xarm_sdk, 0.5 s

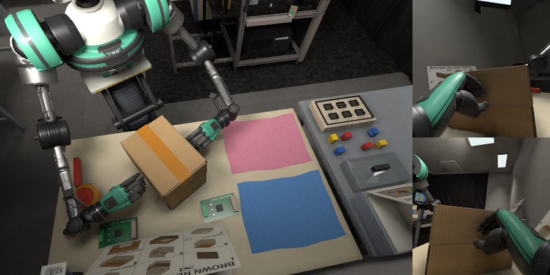R 489 -158 927, -37 78 -50, 34 62 71, 18, tips 15 30 125, 21 64 126, 4 63 126, -12 64 122, -28 66 109. L 459 83 920, -19 -84 -50, -48 52 -71, 18, tips 15 -31 124, 21 -63 126, 4 -63 125, -12 -64 122, -27 -66 109. Base. Camera 874 -120 1711, -42 29 -86, 57 82 0
right.set_servo_cartesian([488.9, -157.8, 926.8, 125.4, -29.7, -173.9])
right.set_gripper_position(160)
right.move_thumb(15.0, 30.5, 124.6)
right.move_index(21.0, 63.7, 125.6)
right.move_middle(3.5, 63.4, 125.7)
right.move_ring(-12.3, 63.9, 121.7)
right.move_little(-27.8, 66.1, 109.3)
left.set_servo_cartesian([458.6, 82.9, 920.4, -125.3, -30.2, -173.1])
left.set_gripper_position(155)
left.move_thumb(14.7, -30.7, 124.0)
left.move_index(21.4, -63.3, 125.6)
left.move_middle(4.1, -63.1, 125.1)
left.move_ring(-12.2, -63.6, 121.6)
left.move_little(-27.5, -65.9, 109.1)
base.move(0.0, 0.0, 0.0)

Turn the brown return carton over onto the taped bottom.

right.set_servo_cartesian([488.3, -152.3, 927.2, 125.4, -29.7, -174.0])
right.move_thumb(15.2, 30.6, 124.8)
right.move_index(21.0, 63.7, 125.5)
right.move_middle(3.5, 63.6, 125.8)
right.move_ring(-12.3, 64.0, 121.7)
right.move_little(-27.0, 65.8, 109.5)
left.set_servo_cartesian([459.4, 77.2, 920.5, -125.3, -30.2, -173.1])
left.set_gripper_position(157)
left.move_thumb(14.7, -30.5, 124.0)
left.move_index(21.4, -63.4, 125.6)
left.move_middle(4.2, -63.6, 125.1)
left.move_ring(-12.1, -63.7, 121.6)
left.move_little(-27.7, -65.2, 109.2)
base.move(0.1, 0.0, 0.0)
